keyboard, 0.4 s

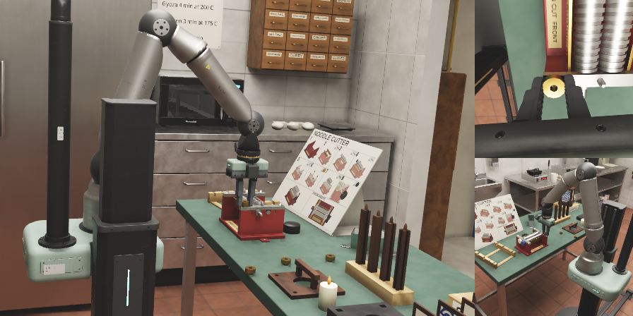R 51 448 1729, -1 100 0, 92 1 39, 23. Camera 1407, 1 18 98, 100 -7 0

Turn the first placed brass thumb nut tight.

> w1 e27 x23
